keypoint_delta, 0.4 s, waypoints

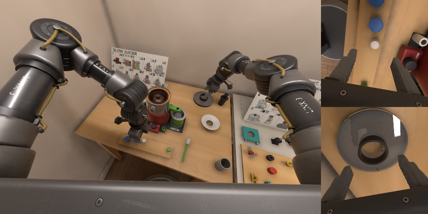R 318 596 570, -25 97 8, -31 0 -95, 80. L -95 558 240, 0 100 0, 32 0 95, 60. Base. Head 1 53. Camera 670, 0 80 60, 100 0 0

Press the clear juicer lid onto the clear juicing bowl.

R502537499 L500500500 B500500500
